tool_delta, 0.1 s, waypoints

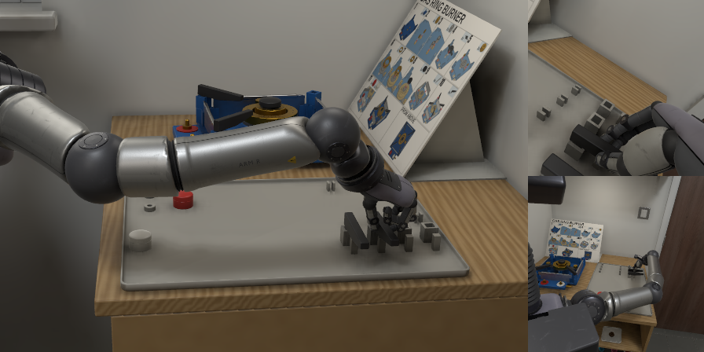R 179 502 1133, -5 93 37, 99 0 12, 7, tips 12 29 105, 20 48 106, 5 49 105, -8 34 52. Base. Camera 549, 1 36 93, 100 -2 0

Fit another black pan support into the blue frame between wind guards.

R521500449500500499493t502519493i497488495m500493497r500500497 B500500500
